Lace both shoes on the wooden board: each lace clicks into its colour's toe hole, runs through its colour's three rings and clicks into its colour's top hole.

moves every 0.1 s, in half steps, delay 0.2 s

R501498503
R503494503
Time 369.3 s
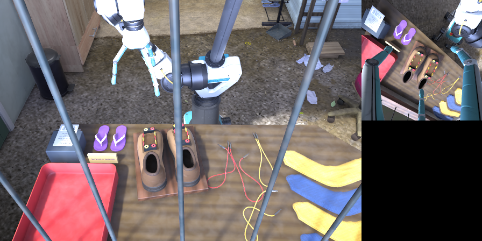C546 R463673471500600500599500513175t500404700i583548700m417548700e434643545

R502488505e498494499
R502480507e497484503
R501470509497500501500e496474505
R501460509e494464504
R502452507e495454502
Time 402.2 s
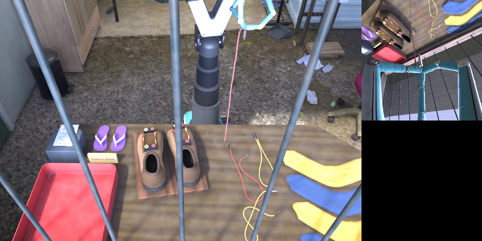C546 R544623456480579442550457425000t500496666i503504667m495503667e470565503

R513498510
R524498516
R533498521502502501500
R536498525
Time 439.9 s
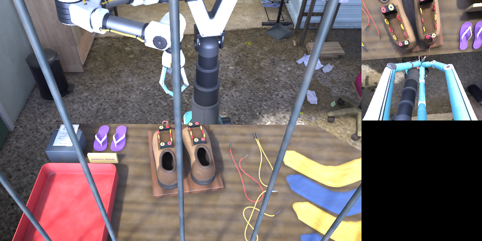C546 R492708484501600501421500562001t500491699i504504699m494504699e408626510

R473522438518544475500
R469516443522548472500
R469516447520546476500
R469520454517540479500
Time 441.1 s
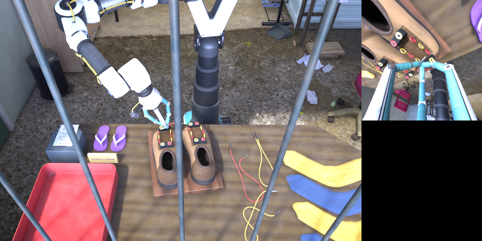C546 R482723463528595512464499593001t500491699i504504699m494504699e402635518

hold
R501504503
R499510504498498499500
R497516503
R495514502
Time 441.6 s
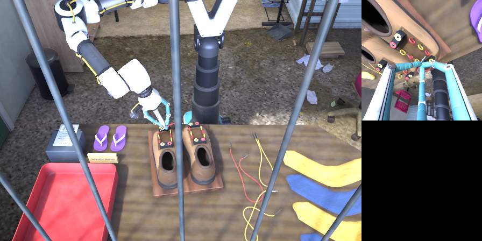C546 R481724463528595512464499593001t500491699i504504699m494504699e402636518

R494510500
R492508499
R491508496499506502500
R493508497499512504500
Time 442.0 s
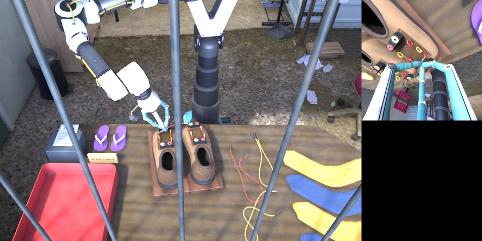C546 R480726462529595511463500593001t500491699i504504699m494504699e401636519

R494504498498518506500
R498502499498520506500e495490507
R500498500496516511500
R504494501495512518500
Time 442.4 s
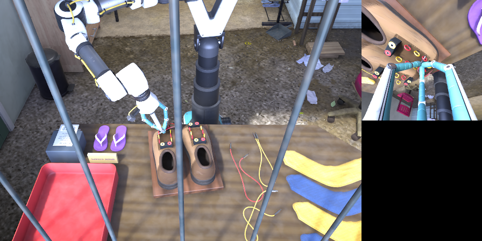C546 R479728461527596508471500596001t500491699i504504699m494504699e401636520

R509496504494510528500
R511500504493512536500
R511502504492514544500
R510504502492516548500
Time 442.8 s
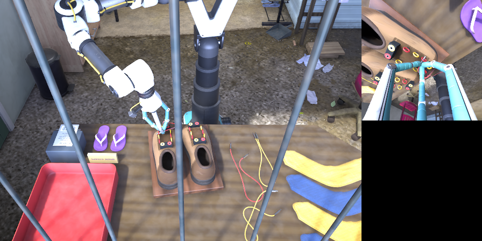C546 R478728461515599503478500598001t500491699i504504699m494504699e403633516

R511504500492514555500
R511506500492512555500
R508504501493508540500
hold
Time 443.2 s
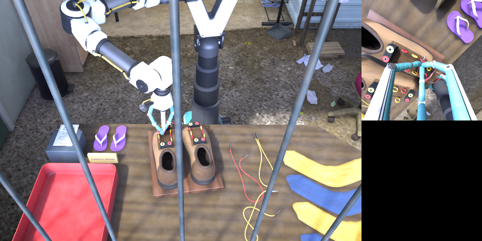C546 R478729461486599498486500599001t500491699i503504699m494504699e414630502

hold
hold
hold
hold
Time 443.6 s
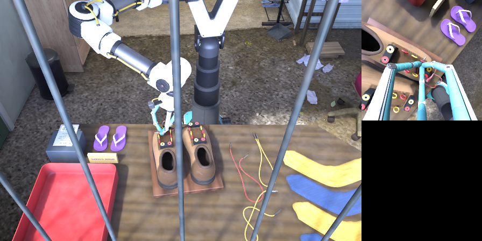C546 R478730461476597497488501599001t500492699i502505698m493504699e419629498

hold
hold
hold
Rt500497499
hold
